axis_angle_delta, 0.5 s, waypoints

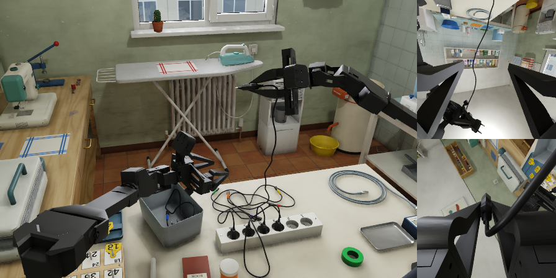R 415 -12 497, 62 74 -25, -45 8 -89, 13. L 420 72 276, 27 -95 -18, 96 28 -1, 64. Camera -299 346 789, 83 -28 -48, -32 -95 1

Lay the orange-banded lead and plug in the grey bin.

right position: -0.2 0.1 1.8; rotation: 0.53 -0.83 0.15 3.7; gripper: 0.3
left position: -0.2 -0.2 0.6; rotation: -0.88 -0.45 -0.14 2.6; gripper: 6.4
